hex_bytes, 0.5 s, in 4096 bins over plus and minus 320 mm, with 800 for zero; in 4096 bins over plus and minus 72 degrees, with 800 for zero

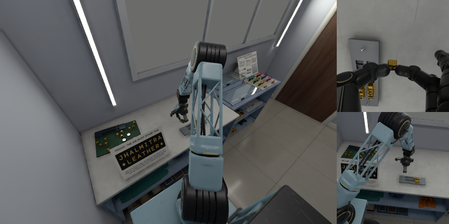R 107 853 797, 0 100 0, -58 0 81, 8, tips 0 -18 158, 30 94 176, 0 14 160, -30 95 176. Base. Camera 1731, 0 69 72, 100 0 0

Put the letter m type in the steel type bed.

60269084C7FF7FF82FFFF800800800800800800800800800800800800800800800
